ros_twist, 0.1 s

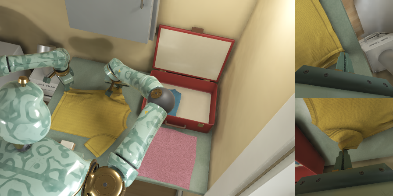R 624 -106 79, 35 3 -94, -10 100 -1, 3. L 570 149 24, -1 0 -100, 62 79 -1, 2. Base. Camera -136 -354 1114, 57 8 -81, 25 -96 8

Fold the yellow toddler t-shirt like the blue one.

right_twist: {linear: {x: -0.040, y: 0.002, z: 0.047}, angular: {x: 0.00, y: 0.00, z: 0.00}}
right_gripper: {position: 0.002}
left_twist: {linear: {x: -0.003, y: -0.006, z: 0.004}, angular: {x: 0.00, y: 0.00, z: 0.00}}
left_gripper: {position: 0.002}
cmd_vel: {linear: {x: 0.000, y: 0.000}, angular: {z: 0.00}}
